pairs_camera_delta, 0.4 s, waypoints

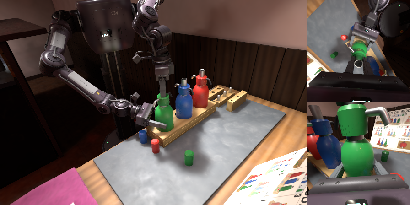R 53 75 781, 96 24 -15, -26 53 -81, 78. L 37 -44 708, 8 85 53, 0 -53 85, 23. Base. Camera 585, -8 -84 -53

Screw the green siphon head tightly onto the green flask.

R: position x=+0 y=+0 z=+0 rotation rx=+0.2 ry=+0.0 rz=-0.1 grip=-16 | L: position x=+0 y=+0 z=+1 rotation rx=+0.6 ry=+4.7 rz=+2.9 grip=+12 | base forward=+0 left=+0 turn_left=+0.0
